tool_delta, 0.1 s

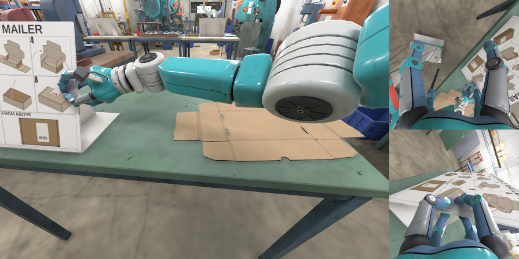R -301 144 325, -98 20 -8, -13 -24 96, 3, tips 0 -9 119, 10 0 119, 0 7 118, -7 0 118. L -430 -52 96, 0 100 0, -97 0 24, 126, tips 0 73 123, 73 0 123, 0 -73 123, -73 0 123. Base. Head -18 38. Camera 273, 0 62 79, 100 0 0

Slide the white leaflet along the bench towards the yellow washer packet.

R502501524498498501497t500515489i476500481m500477482r523501481 L500501500i500500500
